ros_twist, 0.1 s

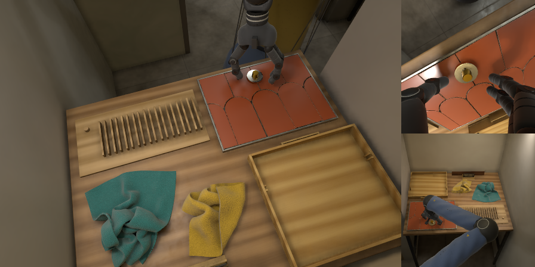R 645 124 46, 18 24 -95, -29 94 18, 84, tips 0 -54 177, 15 54 177, -15 53 177. Base. Camera 1184 265 711, -36 -25 -90, -52 85 -3

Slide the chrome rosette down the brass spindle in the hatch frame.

twist: {linear: {x: 0.008, y: -0.004, z: 0.095}, angular: {x: -0.05, y: -0.02, z: 0.00}}
gripper: {position: 0.106}
thumb: {thumb_x: 0.000, thumb_y: 0.021, thumb_z: -0.009}
index: {index_x: 0.000, index_y: 0.000, index_z: 0.000}
middle: {middle_x: 0.000, middle_y: 0.000, middle_z: 0.000}
cmd_vel: {linear: {x: 0.000, y: 0.000}, angular: {z: 0.00}}
